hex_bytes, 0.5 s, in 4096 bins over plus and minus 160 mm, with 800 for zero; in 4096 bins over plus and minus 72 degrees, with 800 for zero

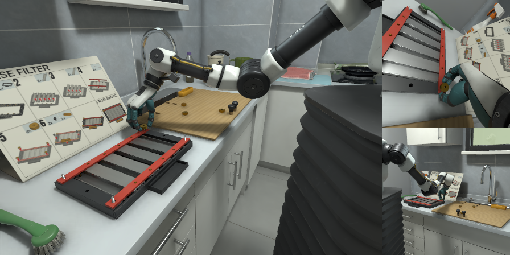R -176 313 692, 1 100 1, -77 1 -63, 27, tips 15 25 124, 24 67 126, 7 68 126, -10 40 66, -21 39 59. Base. Camera 359, -1 43 91, 100 2 0

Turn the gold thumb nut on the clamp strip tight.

7FE7FB7F780580070CB68800800800800800800800800800800800800800800800800800800
